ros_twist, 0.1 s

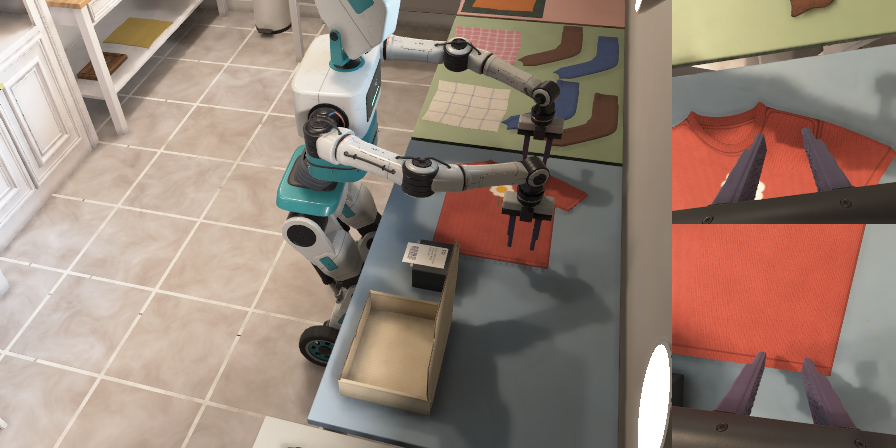R 606 -252 59, -1 0 -100, 100 -5 -1, 50. L 630 118 52, 0 0 -100, 100 -6 0, 49. Base. Camera 508 -1650 1452, -22 69 -69, 97 23 -7

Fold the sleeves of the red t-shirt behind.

right_twist: {linear: {x: 0.008, y: 0.001, z: -0.036}, angular: {x: 0.00, y: 0.00, z: 0.00}}
right_gripper: {position: 0.050}
left_twist: {linear: {x: 0.004, y: 0.002, z: -0.024}, angular: {x: 0.00, y: 0.00, z: 0.00}}
left_gripper: {position: 0.049}
cmd_vel: {linear: {x: 0.000, y: 0.000}, angular: {z: 0.00}}
